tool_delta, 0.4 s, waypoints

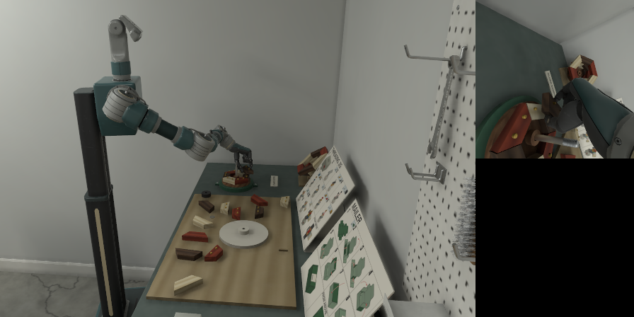R 43 712 1773, 25 91 -34, 90 -8 43, 17, tips 16 23 124, 15 67 125, 7 45 63, -10 43 55, -22 42 51. Base. Camera 1648, 0 35 94, 100 0 0

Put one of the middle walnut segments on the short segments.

R503499507500500500485t501516497i502485496m500500501r500500500l501500501 B500500500
